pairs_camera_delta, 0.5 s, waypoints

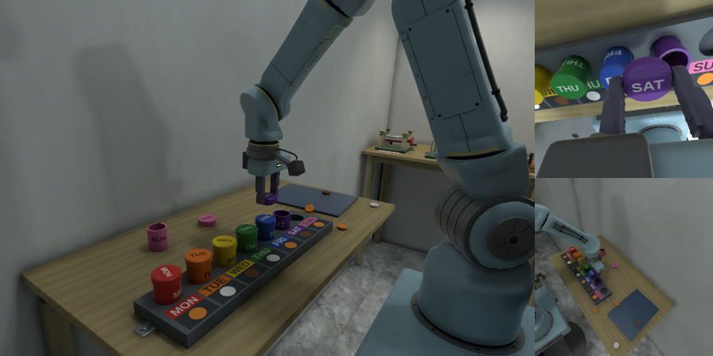R -11 41 703, -4 96 29, 56 -22 80, 41. Base. Camera 343, 3 -96 -28

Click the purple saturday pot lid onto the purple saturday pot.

position x=+33 y=+1 z=+18 rotation rx=+0.1 ry=+0.1 rz=-0.2 grip=-9
